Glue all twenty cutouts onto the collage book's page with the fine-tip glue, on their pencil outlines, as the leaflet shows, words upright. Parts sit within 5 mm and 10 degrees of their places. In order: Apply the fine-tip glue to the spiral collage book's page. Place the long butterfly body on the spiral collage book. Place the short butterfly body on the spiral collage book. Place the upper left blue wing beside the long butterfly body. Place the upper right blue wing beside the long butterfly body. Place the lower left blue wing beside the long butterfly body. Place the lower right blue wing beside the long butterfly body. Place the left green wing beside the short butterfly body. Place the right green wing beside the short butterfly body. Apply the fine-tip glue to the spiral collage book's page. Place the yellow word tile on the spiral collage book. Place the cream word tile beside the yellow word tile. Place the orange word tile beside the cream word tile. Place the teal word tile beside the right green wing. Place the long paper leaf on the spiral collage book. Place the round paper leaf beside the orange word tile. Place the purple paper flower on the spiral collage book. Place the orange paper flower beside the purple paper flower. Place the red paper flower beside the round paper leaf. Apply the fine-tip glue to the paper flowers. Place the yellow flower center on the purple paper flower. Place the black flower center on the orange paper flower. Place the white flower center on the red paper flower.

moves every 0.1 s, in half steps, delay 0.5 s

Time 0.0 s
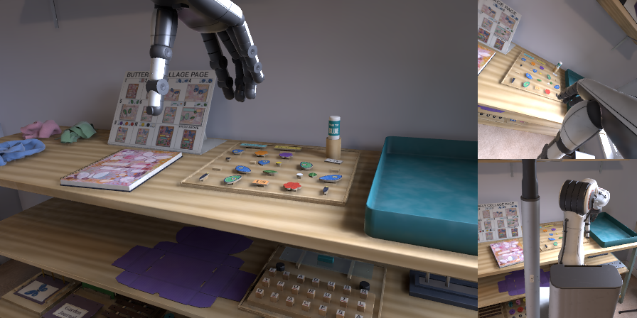C518 R485522393499600500568501573136t521485675i530648677m506649678r482650673l460647646e374429331

hold
B503498500
B511494500
B522488500
B533483500
B542478500
R504502502 B548475500
B554471500
B555471500
B556471500
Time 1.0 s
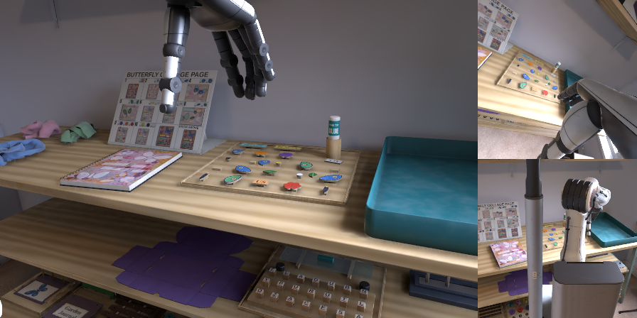C518 R492522396500600500568500573136t521484675i530648677m506649678r482650673l460647646e379429332

B552473500
B547475500
B540478500
B531483500
B520489500
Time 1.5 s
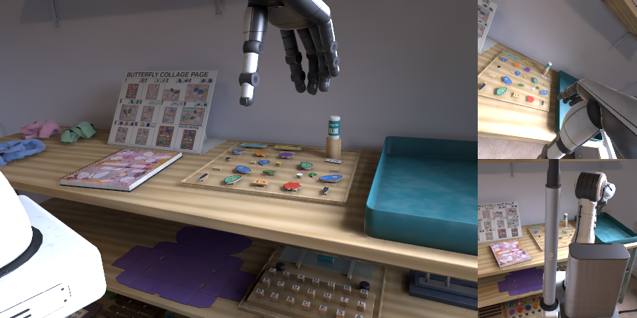C518 R523522406499600500568501573136t521484675i530648677m506649678r482650673l460647646e408429342

R495496497 B510495500
hold
hold
hold
hold
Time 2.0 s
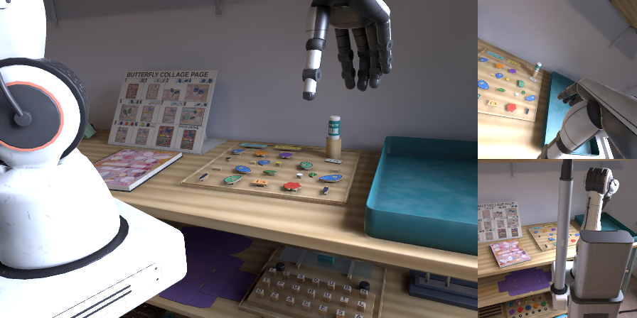C518 R546523415499600500568501573136t521484675i530648677m506649678r482650673l460647646e434429351

hold
hold
R500506500e500506500
R500518500e500520500
R498534499e500534500
R498544499e500540500
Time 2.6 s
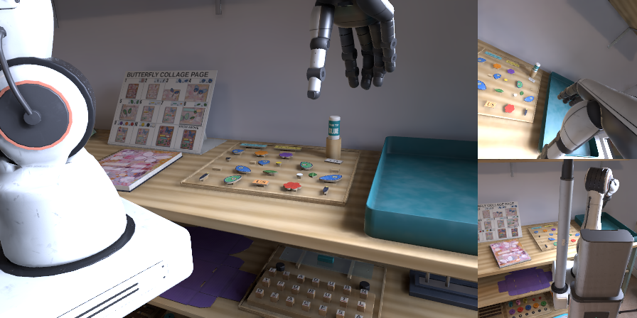C518 R547522415499600500568501573136t521484675i530648677m506649678r482650673l460647646e436429352

R501550498e502542501
R501548498e502542501
R498544499e500542500
R498536499e498540499
R500536500e498540499
R500538500e500540500
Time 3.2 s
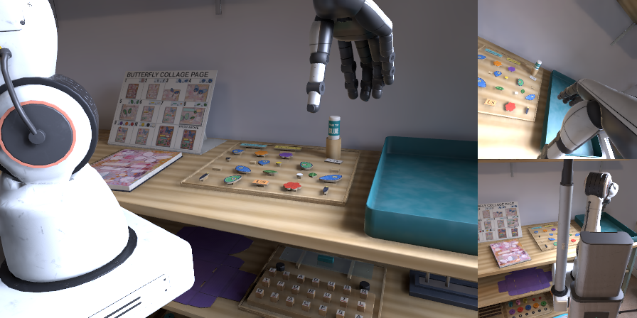C518 R547529415499600500568501573136t521484675i530648677m506649678r482650673l460647646e436435352

R500538500e500540500
R498528499e496540498
R500512500e496528498
hold
hold
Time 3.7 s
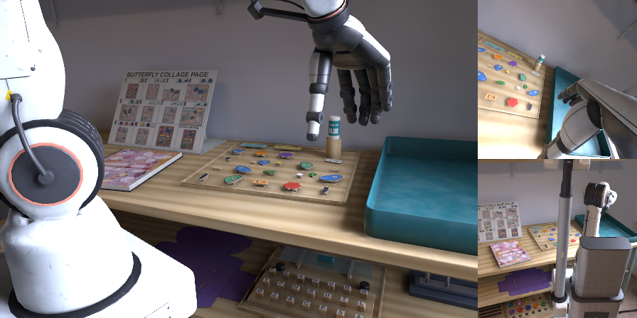C518 R547541415499600500568501573136t521484675i530648677m506649678r482650673l460647646e437447352

hold
R499502497
hold
Ri499500500m500495500
Ri496500500m500466495r500478502l501493503
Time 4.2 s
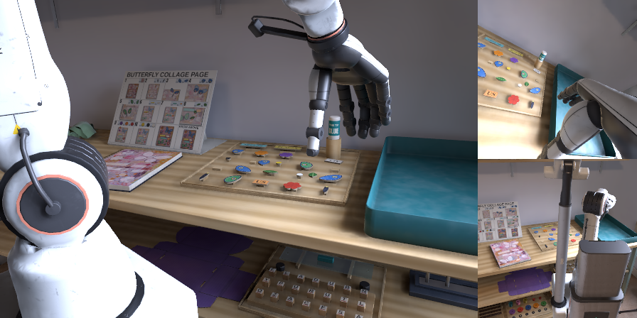C518 R547547415499600500568501573136t521484675i530648677m506649678r482650673l460647646e436455352

Ri494500500m501428470r501439488l503462509
Ri493500499m502427443r503412448l509419487
Rm503453439r503433425l509417448
Rm502483463r502471437l506451435
Rr501497471l502489456
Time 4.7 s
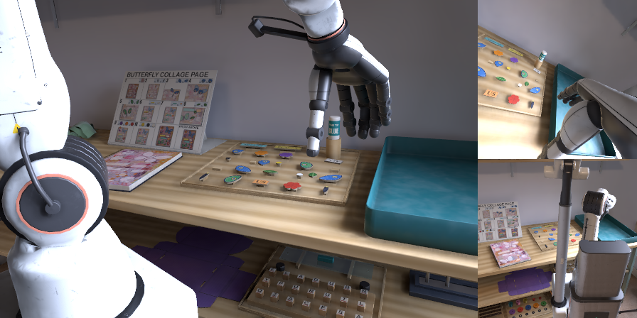C518 R547548415499600500568501573136t521484675i530648677m506648678r482650673l460647646e436455352

Rm500498492l500502482
R499500502t500501500i499500500r501501497l501502493
R503496515500498500500t500507501i500495500
R508490532500496500500t500512501i500490500
R516488559500494500500t500516501i500489500
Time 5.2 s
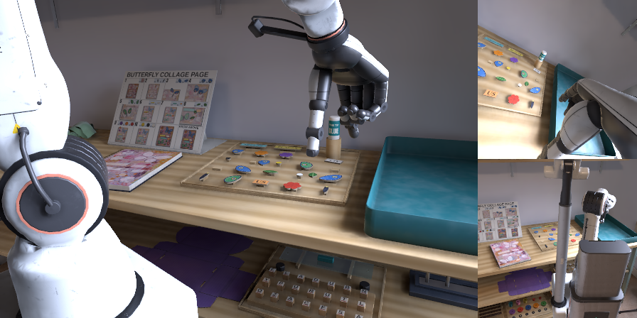C518 R547548415499600500568501573098t521484675i522643678m508564613r485556603l470553604e436455352

R521490584500492500500t500513500i500490499
R526494600500488500500t500513500i500489500
R528494605501488498500t500513500i500488500
R527496607503488499500t500513500i500487500
R527496607504488497500t500511500i500488496
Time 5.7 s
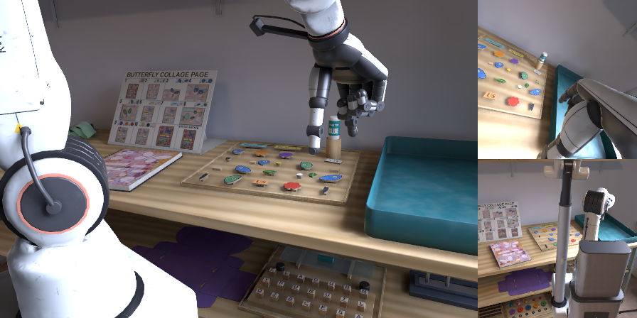C518 R548547418499600500567501574087t522491676i521637678m508562605r486557594l470556585e438454353

R527498607504488497500t500509496i500488488
R526498604505490498500t500509490i502488479
R528498605505490498500t501510483i502490483
R528498605504488497500i501497491
R528500605504488497500t500504490i500497498
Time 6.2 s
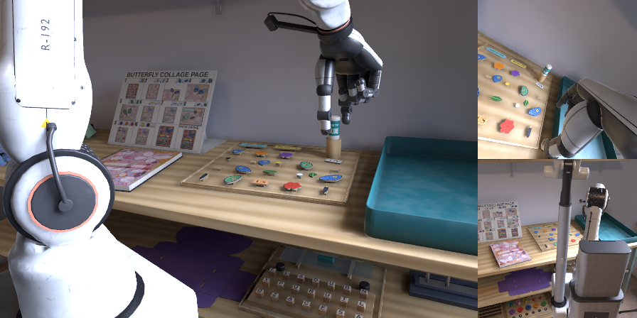C518 R555545444499600498560502580056t522513677i521618678m508562605r486557594l470556585e456455362

R526502604503488499500t500504495i500499500
R526504604503488499500t500505499i501495499m500500499r499500499l500500499
R525504602505490498500t501500500i500499500m501500500r499500500l500499500
R523506589505492498500t501501499m500500501
R519506571504492497500t501505497i501495498m500500498r500500499l500500498
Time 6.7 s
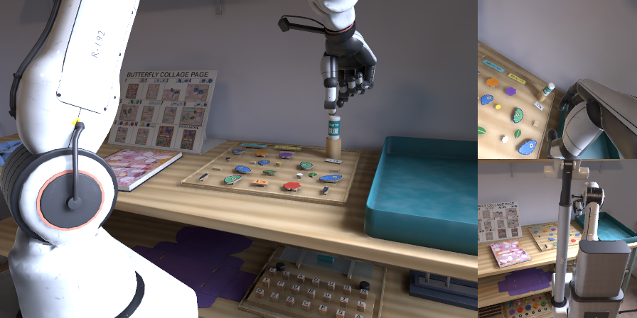C518 R563545474499600498550502586031t523529661i523600657m508562605r486557594l470556585e473463379

R513506543t500500497i500501500m500500501r500500501l501500500
R507504522505498498500t500500499i500499500m500500501
R502502508t500499500i499503501r500500501
hold
hold
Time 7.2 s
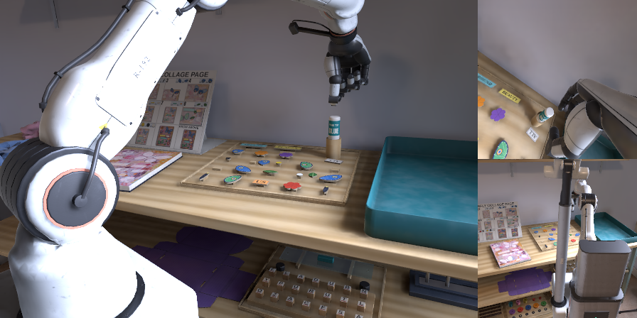C518 R570547502499600498541502591026t523532657i524598656m509562605r486557593l470555585e488479398

hold
hold
hold
hold
hold
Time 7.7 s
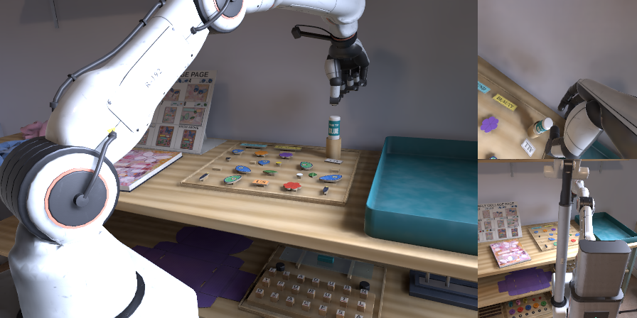C518 R572549509500600500539500592024t523534655i524598656m509562606r486557594l470555585e491485403

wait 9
R499496497
hold
hold
R499498497
hold
hold
R497508496
R496522498
R498540499
R498550499
R499548497
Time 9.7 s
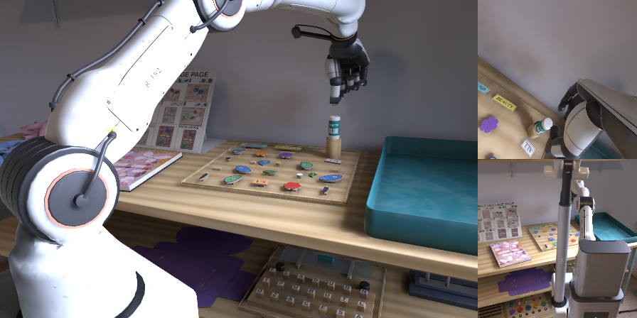C518 R572548509500600500539500592024t524535655i524598656m509562606r486557594l470555585e491485402

R498536499
R499524497
R499516497
R499506497
hold
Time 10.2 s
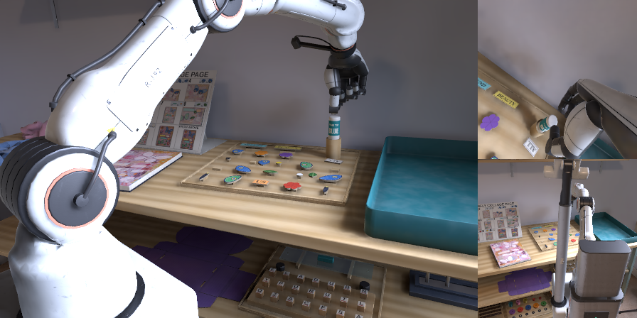C518 R572557509500600500539500592024t524535655i524598656m509562606r486557594l470555585e491485403

hold
Rt500503500i500499500
Rt501507500i501495500
hold
Ri500495500
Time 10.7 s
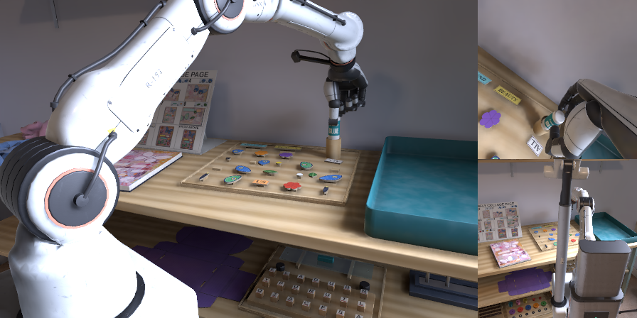C518 R572563509500600500539500592024t524535655i524598656m509562606r486557594l470555585e491485403

Rt500501500i500495500
Ri500495500
Rt499497500i500499500
Rt500500499i500499499m500500499r500500499l500500499
Rt501504498i501496498m500500495r500500496l500500497
Rt501509497i502491497l501500496
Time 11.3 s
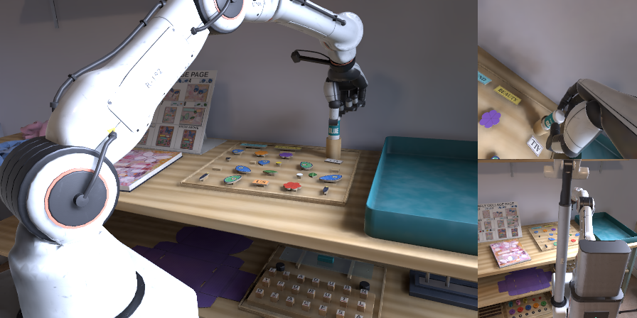C518 R572563509500600500539500592015t524541655i524593656m509562606r486557594l470555585e491485403

Rm500500495r500500496l501501496
Rm500500495r500500496l501501496
Rt501508498i501492497r500500496l501501496
Rm500500496r500501496
Rm500500496r500501496l500501497
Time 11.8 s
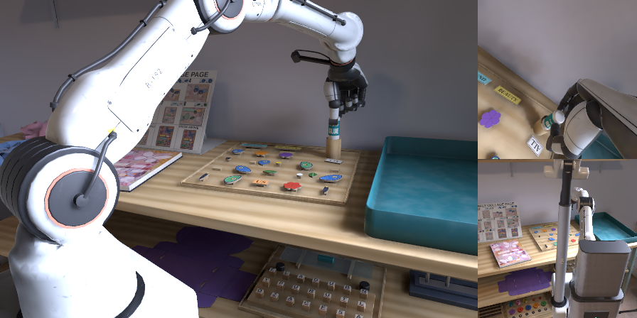C518 R572563509500600500539500592015t524540654i525591656m509562604r486557593l470555584e491485403

hold
R498486499m500500496r500501496l500501497
R498470499m500501496l500501497
R499448497
R496432498m500502498r499502498l500501498
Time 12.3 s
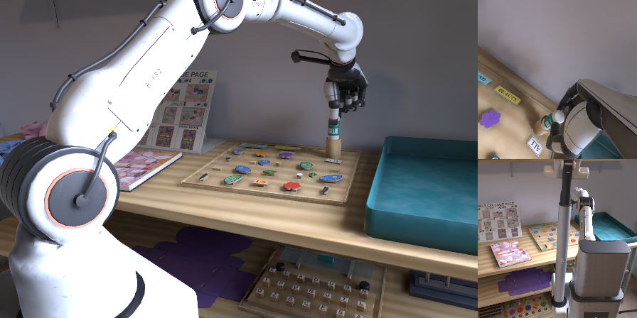C518 R572563509500600500539500592013t524542654i525589656m509562596r486557586l470556577e491485403

R468436501
R429450505
R403468507498502499500r500502499l500501500
R397482506
R396492508
